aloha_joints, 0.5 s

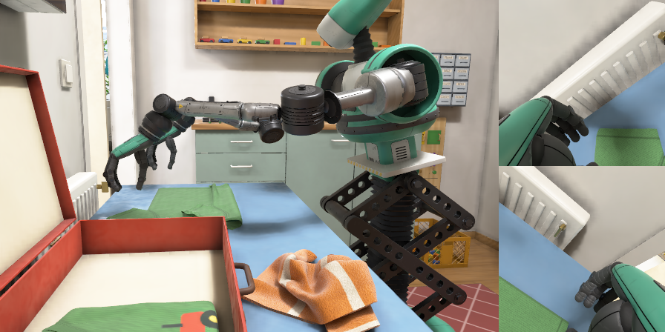R joints 68 23 -41 74 30 -75 29, 707 -160 88, -1 0 -100, 100 1 -1, 35, tips 15 22 124, 21 71 125, 4 72 125, -12 72 121, -28 74 109. L joints 89 21 -71 52 51 -60 34, 760 152 91, 0 0 -100, -100 -1 0, 35, tips 15 -22 125, 21 -72 125, 4 -72 125, -12 -72 121, -28 -74 109. Torso joints 160. Base. Camera 579 1138 304, -12 -98 -17, -99 13 1
[1.553, 0.362, -1.247, 0.908, 0.891, -1.047, 0.599, 0.36, 0.015, -0.022, 0.125, 0.021, -0.072, 0.125, 0.004, -0.072, 0.125, -0.012, -0.072, 0.121, -0.028, -0.074, 0.109, 1.187, 0.395, -0.717, 1.290, 0.518, -1.311, 0.507, 0.36, 0.015, 0.022, 0.124, 0.021, 0.071, 0.125, 0.004, 0.072, 0.125, -0.012, 0.072, 0.121, -0.028, 0.074, 0.109, 0.160, 0.000, 0.000, 0.000]

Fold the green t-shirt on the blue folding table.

[1.551, 0.312, -1.246, 0.815, 0.894, -1.009, 0.565, 0.36, 0.015, -0.021, 0.125, 0.021, -0.072, 0.125, 0.004, -0.071, 0.125, -0.012, -0.072, 0.121, -0.028, -0.074, 0.109, 1.156, 0.410, -0.717, 1.315, 0.511, -1.299, 0.518, 0.36, 0.015, 0.022, 0.124, 0.021, 0.071, 0.125, 0.004, 0.072, 0.125, -0.012, 0.072, 0.121, -0.028, 0.074, 0.109, 0.160, 0.000, 0.000, 0.000]
